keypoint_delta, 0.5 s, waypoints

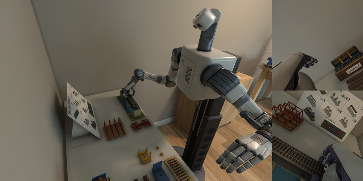R -50 678 1038, 6 99 -14, -91 0 -42, 19, tips 18 23 107, 17 69 108, 6 45 63, -10 43 57, -22 42 51. L 313 450 290, -53 82 -24, 74 58 34, 96, tips 15 12 123, 21 -106 124, 4 -106 125, -13 -107 122, -28 -104 102. Base. Camera 778, 0 51 86, 100 -1 0

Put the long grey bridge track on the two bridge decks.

R498504502489500490516500502t500512495i502487494m500500500r500500500l500500500 L500500500 B500500500
